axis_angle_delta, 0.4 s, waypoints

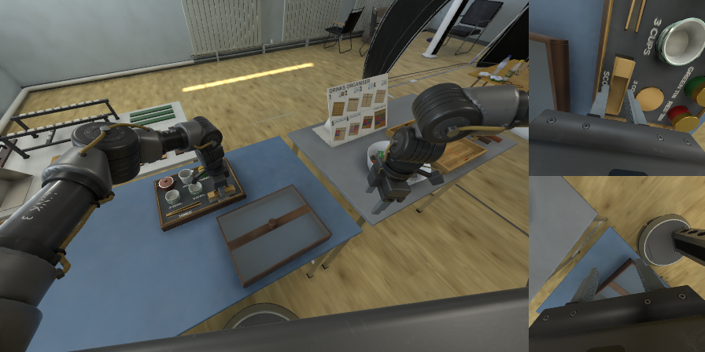R 400 -360 222, 0 0 -100, -98 22 0, 64. L 607 116 63, 0 -1 -100, 94 35 0, 28. Base. Camera 127 -9 692, 65 -7 -76, -11 -99 0

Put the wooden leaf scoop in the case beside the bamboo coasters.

right position: 0.0 0.0 0.0
left position: 0.0 0.1 -1.6; gripper: 2.3
base: 0.0 0.0 0.0
